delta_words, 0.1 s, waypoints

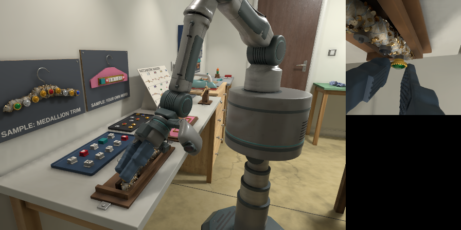R -118 294 451, -52 61 -60, 64 -19 -74, 19. Base. Camera 350, 0 29 96, 100 0 0

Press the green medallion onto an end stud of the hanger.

R right 1 down 7 tipright 1 close 19 B500500500
